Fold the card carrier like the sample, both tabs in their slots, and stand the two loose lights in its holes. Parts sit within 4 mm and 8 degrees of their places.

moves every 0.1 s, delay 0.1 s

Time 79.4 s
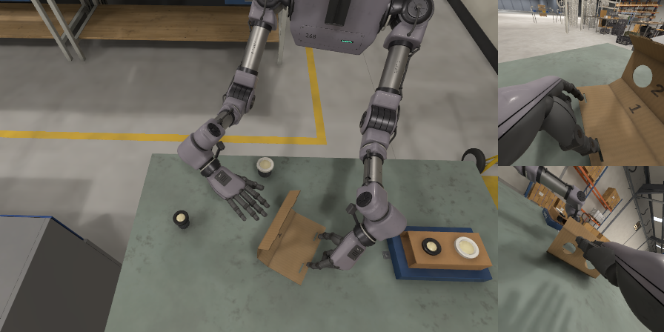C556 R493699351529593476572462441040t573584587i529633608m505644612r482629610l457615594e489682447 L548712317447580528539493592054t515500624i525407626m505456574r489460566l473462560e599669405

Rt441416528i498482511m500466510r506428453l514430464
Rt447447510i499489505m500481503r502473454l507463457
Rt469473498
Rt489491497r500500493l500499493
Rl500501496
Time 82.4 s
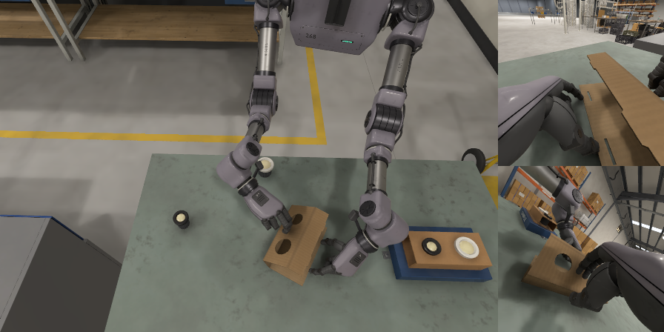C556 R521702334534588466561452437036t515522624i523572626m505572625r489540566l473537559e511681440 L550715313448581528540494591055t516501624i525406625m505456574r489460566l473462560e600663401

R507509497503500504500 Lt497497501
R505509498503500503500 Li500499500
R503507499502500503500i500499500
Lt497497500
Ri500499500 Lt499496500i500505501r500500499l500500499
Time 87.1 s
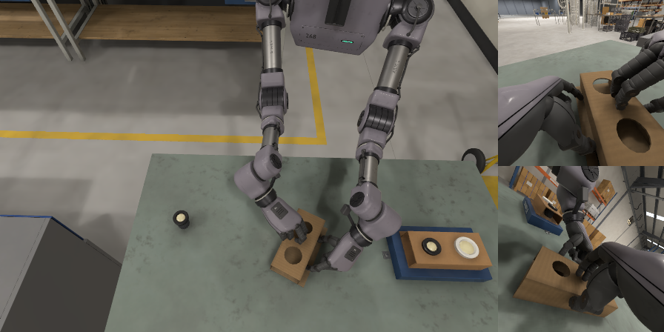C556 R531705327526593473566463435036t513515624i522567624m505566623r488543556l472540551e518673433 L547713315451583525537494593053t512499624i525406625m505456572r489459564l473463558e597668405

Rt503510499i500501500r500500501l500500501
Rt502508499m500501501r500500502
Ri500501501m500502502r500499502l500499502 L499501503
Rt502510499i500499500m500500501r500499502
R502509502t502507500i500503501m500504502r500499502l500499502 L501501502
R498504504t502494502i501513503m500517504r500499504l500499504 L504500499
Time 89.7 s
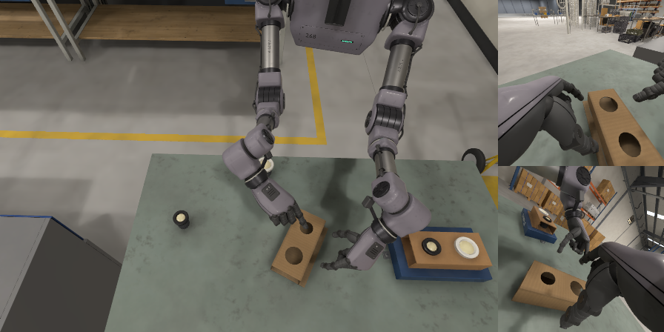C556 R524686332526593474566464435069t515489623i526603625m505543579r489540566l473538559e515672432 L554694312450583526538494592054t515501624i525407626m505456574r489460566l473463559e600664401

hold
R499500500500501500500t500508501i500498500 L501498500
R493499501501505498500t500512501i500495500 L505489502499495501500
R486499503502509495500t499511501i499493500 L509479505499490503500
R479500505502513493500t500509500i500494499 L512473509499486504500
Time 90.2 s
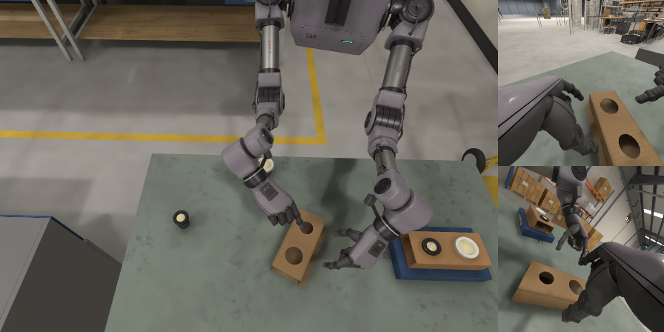C556 R522686332527593474562463431057t515497624i525596627m505544575r489540566l473538559e515673433 L556691312448583523534495594054t515501624i525407626m505456574r489460566l473463559e601665402

R476500505502515492500t500506500 L514471509499485504500
R475499505502517491500t500505500i499495499 L515475509499484505500
R475500505502517492500t500504500 L515483509499483505500
R475502505502516492500i500496500 L516491509499483505500
R475501505502516492500t500505500i500496500 L516495509499483505500
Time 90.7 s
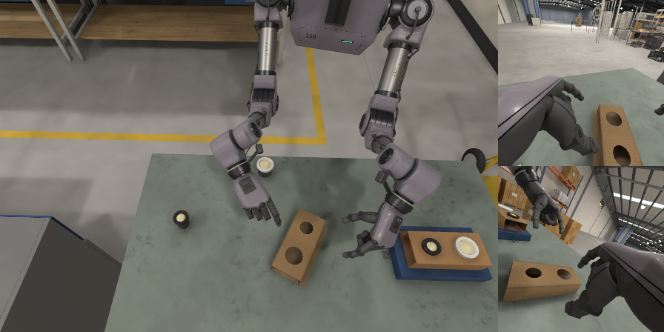C556 R508686335533589468531458414044t515507624i524587626m505544575r489540566l473538559e510681440 L564678317437577502502499600054t515501624i525407626m505456574r489460566l473463559e602679413

R475501505502517492500t500514500i499487500m500500497r500500498l500500498 L515497509499483505500
R475500505502517491500t500501500i500499500m500500499r500500501l500500501 L514496510498483504500
R475501505502516491500t500496500m500500501r500500501l500500501 L514497510498484504500
R475501505502516492500t500493500 L514497509499483505500
R475500505502517492500 L515497509499483505500
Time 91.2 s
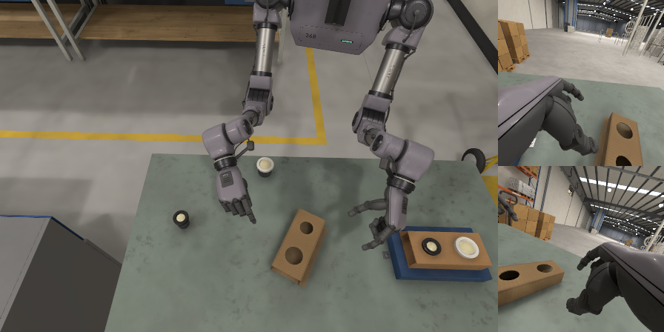C556 R495686337536585461497460409040t515509624i524585626m505544574r489540566l473538560e506686447 L571676321433571479471501596054t515501624i525407626m505456574r489460566l473463559e600687423

R476501505502517492500 L514497509499484504500
R476500505502517492500 L511497507499486503500
R475501505503517492500 L508497505499489503500
R475501505503516492500 L505499503499494502500
R476500505502516492500
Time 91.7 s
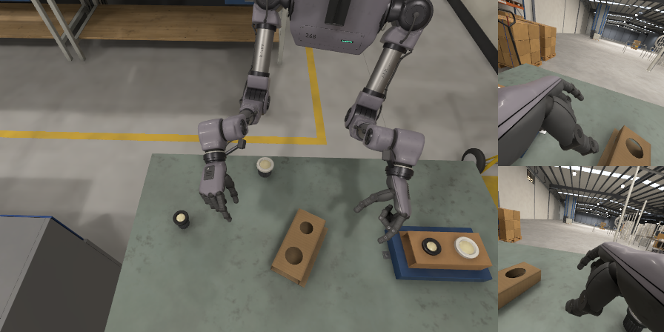C556 R481686340536581454463467413041t515508624i524585626m505544575r489540566l473538560e503689451 L577675324435567463450500587054t515501624i525407626m505456574r489460566l473463559e597691430

R476500505502517492500
R475501505502517492500
R476501505502516492500
R476501505502517492500
R476500505502517492500
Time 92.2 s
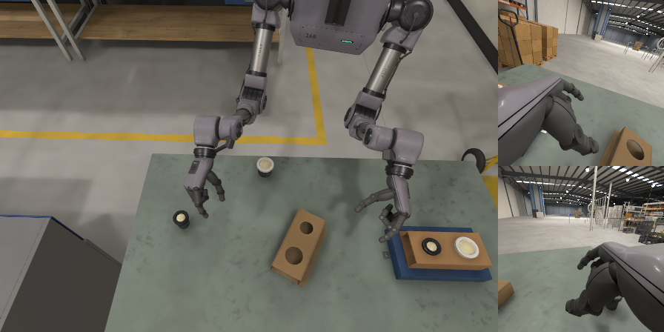C556 R468686342533578446435478428041t515508624i524585626m505544575r489540566l473538560e500690452 L577675324435567463450500587054t515501624i525407626m505456574r489460566l473463559e597691430

R476500505502517491500
R475500505503517491500
R476501505503516492500
R476502504502516492500
R477505504502516492500
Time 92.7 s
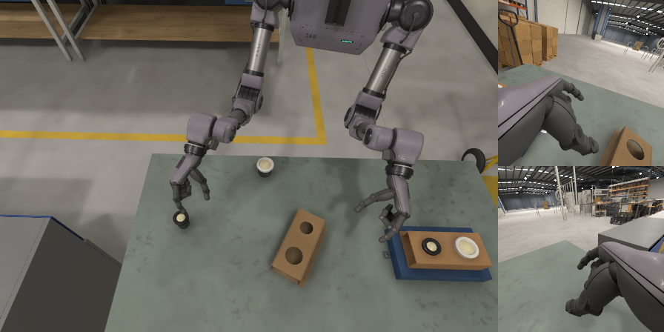C556 R456686344529575441415491448041t515508624i524585626m505544575r489540566l473538560e497689452 L577675324435567463450500587054t515501624i525407626m505456574r489460566l473463559e597691430

R476511505502517492500
R478515505502516493500
R481516504502514493500
R484514503502511495500
R491508502501506497500
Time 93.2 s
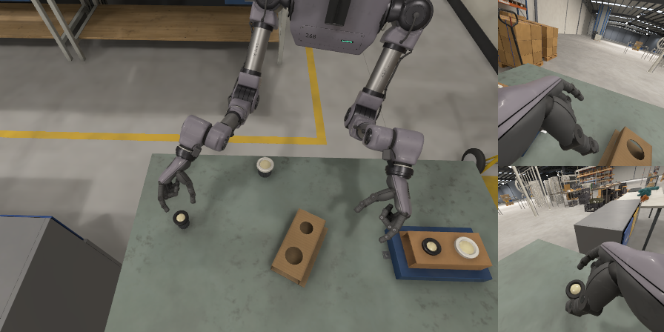C556 R444692346522574436404506474041t515508624i524585626m505544575r489540566l473538560e493687451 L577675324435567463450500587054t515501624i525407626m505456574r489460566l473463559e597691430

hold
hold
hold
R501506496
R502513492
R503519490
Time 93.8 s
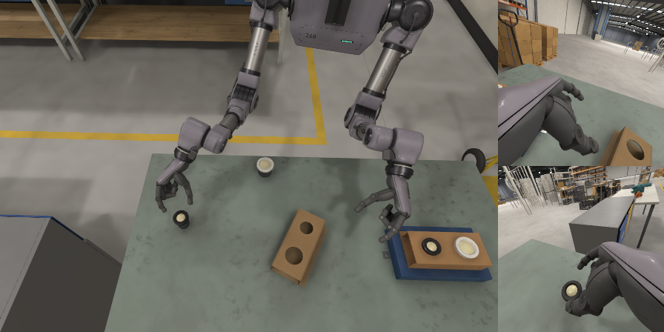C556 R443695346521574436403508477041t515508624i524585626m505544575r489540566l473538560e493687451 L577675324435567463450500587054t515501624i525407626m505456574r489460566l473463559e597691430

R503520490
R502517493
R501512496
R501507498
hold
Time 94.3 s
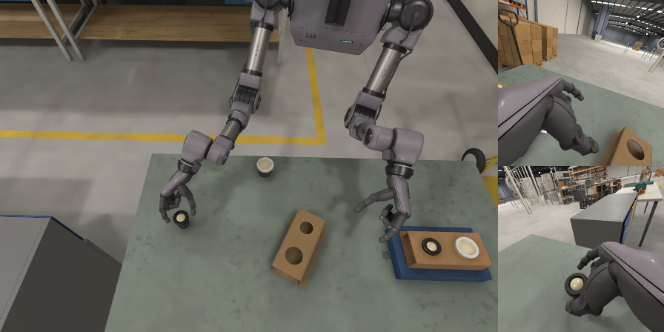C556 R444704342521574436403508477041t515508624i524585626m505544575r489540566l473538560e495686450 L577675324435567463450500587054t515501624i525407626m505456574r489460566l473463559e597691430

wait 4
R499500500
hold
hold
hold
Rt500504500i500497500
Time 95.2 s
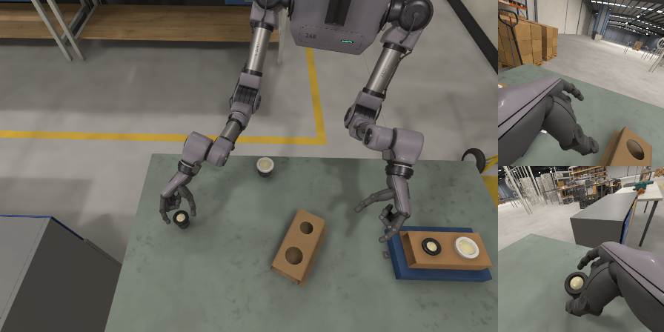C556 R444704342521574436403507477041t515508624i524585626m505544575r489540566l473538560e495686450 L577675324435567463450500587054t515501624i525407626m505456574r489460566l473463559e597691430

Rt500508500i499493500
Rt500510500i499491500
Rt500501500i500498500
Rt500505499i499495499m500500498r500500498l500500498
Rt500510498i499490498m500500497r500500497
R500497501t500511498i499489498m500500497r500500497l500500497
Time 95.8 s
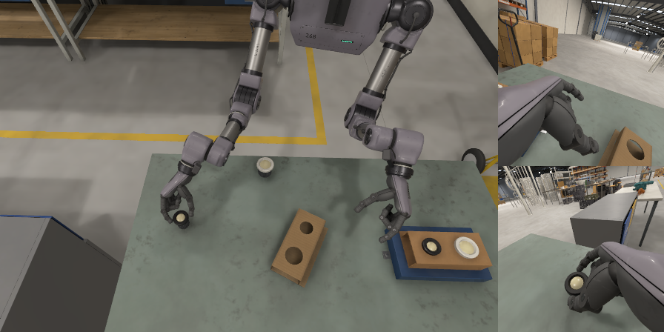C556 R444704342521574436403507477030t515516624i523577626m505544574r489540566l473538559e495686450 L577675324435567463450500587054t515501624i525407626m505456574r489460566l473463559e597691430

R500494501t501511499i499489499m500500497r500500497
R500486500m500500497r500500497l500500498
R500476499i499489498m500500497r500500497l500500498
R499468499t503511499m500500497r500500497l500500498
R499465500
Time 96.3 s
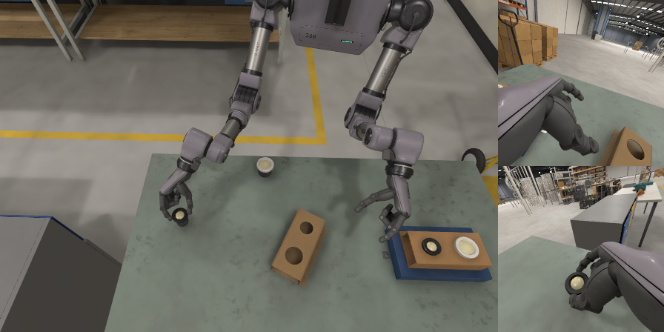C556 R444699342521574436403507477027t514518624i523575626m505544569r489540560l473538555e495686449 L577675324435567463450500587054t515501624i525407626m505456574r489460566l473463559e597691430

R498472504m500500497r500501497l500501498
R495488511
R493500517m500500497l500501498
R492505520m500501498r500501499
R494503515
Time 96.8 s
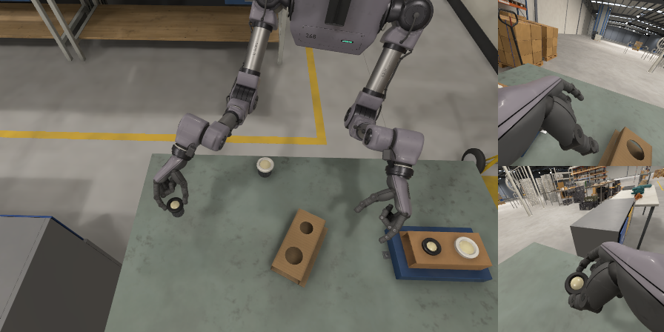C556 R442689347521574436403508477027t515518624i523575625m505544564r488541557l473539552e491686451 L577675324435567463450500587054t515501624i525407626m505456574r489460566l473463559e597691430

R496501507m500501499r500502499l500501499
hold
hold
hold
B499500503
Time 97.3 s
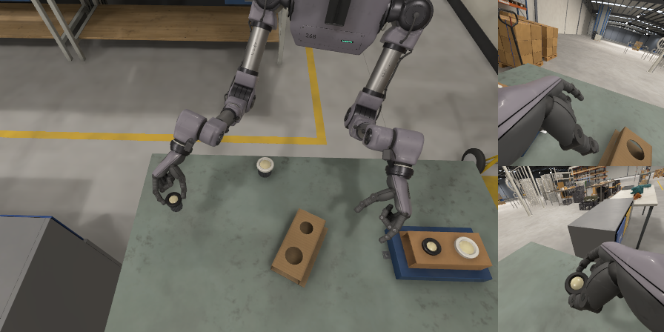C556 R441689350521574436403508477027t515518624i523575625m505545563r488543555l472540551e490687453 L577675324435567463450500587054t515501624i525407626m505456574r489460566l473463559e597691430

B495501513
B489503528
B482504543
B477505555
B474506564
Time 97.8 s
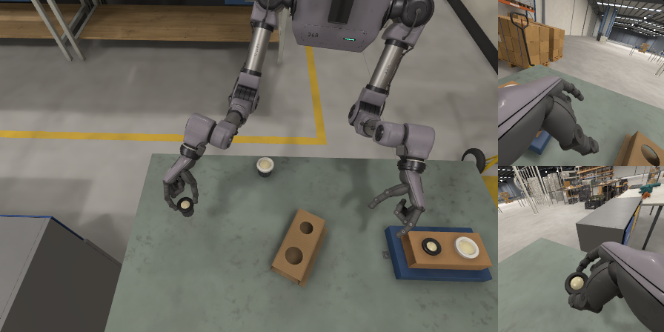C556 R454689344526574438405507470027t515518624i523575625m505545563r488543555l472540551e495687451 L592675328438567458444500583054t515501624i525407626m505456574r489460566l473463559e604691436

B472506570
B470506574
B470506574
B471506572
B474506565
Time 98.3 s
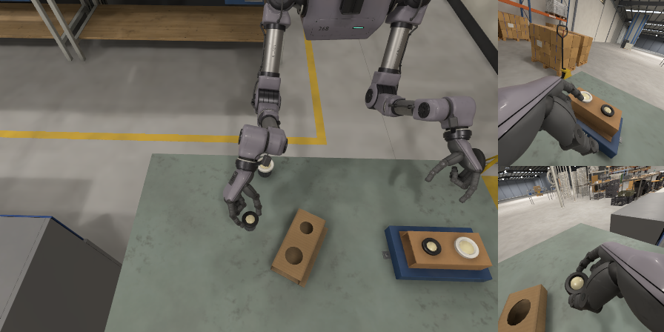C556 R503689334541574446416507447027t515518624i523575625m505545563r488543555l472540551e516687447 L640675354451566444425500566054t515501624i525407626m505456574r489460566l473463559e624691461

B478505555
B483504544
B488503530
B494501516
hold
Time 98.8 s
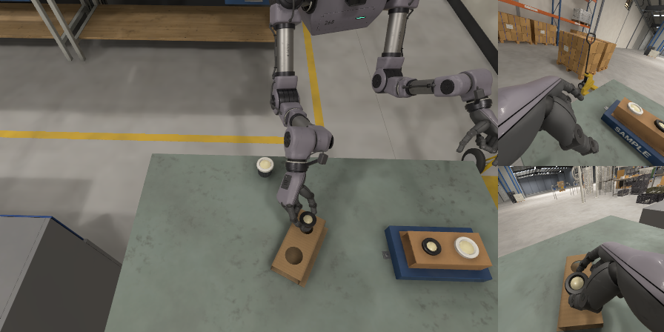C556 R540689334550574455427508432027t515518624i523575625m505545563r488543555l472540551e531687447 L671675380463567435413500550054t515501624i525407626m505456574r489460566l473463559e635691482

R499499499
hold
hold
hold
hold
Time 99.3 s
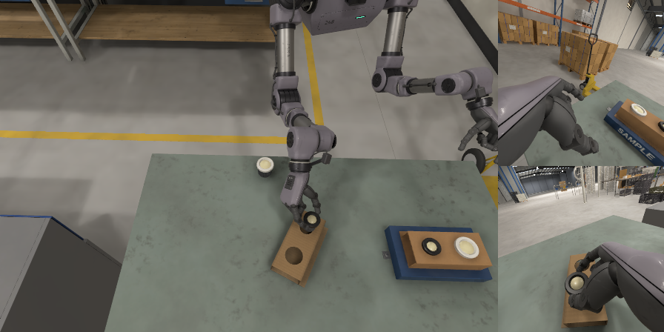C556 R541689334550574455428508431027t515518624i523575625m505545563r488543555l472540551e531687447 L672675381463567435413500549054t515501624i525407626m505456574r489460566l473463559e635691482

hold
R498502500
R495505500
R496508500
R498510500
